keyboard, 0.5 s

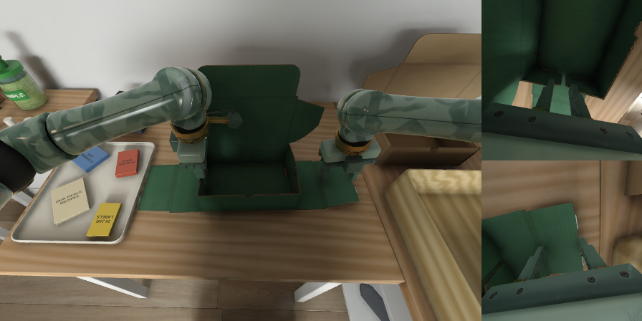R 250 458 313, 13 99 0, 99 -13 3, 62. L -94 412 307, 0 100 4, 3 4 -100, 28. Base. Head 0 52. Camera 491, 0 78 62, 100 0 0

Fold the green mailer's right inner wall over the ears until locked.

R> a21 r18 i1 l14 x2 L> z4
